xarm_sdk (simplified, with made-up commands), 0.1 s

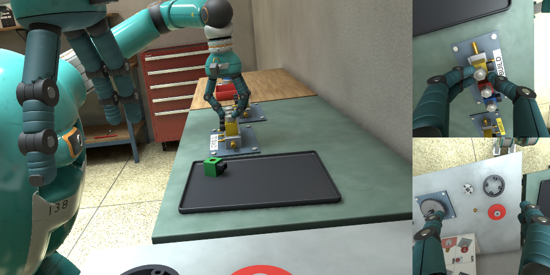R 408 -328 238, 0 0 -100, 0 100 0, 126, tips 0 -75 146, 12 74 147, -12 74 147. L 443 276 95, 0 0 -100, -98 19 0, 21, tips 0 19 145, 12 -18 146, -12 -20 146. Base. Camera 574 -616 317, -20 93 -30, 98 17 -13
right.set_servo_cartesian([408.4, -327.7, 238.5, -180.0, 0.1, 180.0])
right.set_gripper_position(850)
right.move_thumb(0.0, -74.9, 145.6)
right.move_index(11.5, 73.6, 146.7)
right.move_middle(-11.5, 73.6, 146.7)
left.set_servo_cartesian([443.0, 275.9, 95.4, -179.9, -0.1, -101.2])
left.set_gripper_position(140)
left.move_thumb(0.0, 18.7, 144.5)
left.move_index(11.5, -18.0, 145.8)
left.move_middle(-11.5, -20.4, 146.0)
base.move(0.0, 0.0, 0.0)

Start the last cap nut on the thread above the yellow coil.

right.set_servo_cartesian([408.4, -327.7, 238.2, -180.0, 0.0, 180.0])
left.set_servo_cartesian([443.3, 275.0, 98.4, -179.9, -0.1, -72.2])
left.set_gripper_position(148)
left.move_thumb(0.0, 19.4, 144.5)
left.move_index(11.5, -18.4, 145.7)
left.move_middle(-11.5, -19.4, 146.0)
base.move(-0.1, 0.2, 0.0)
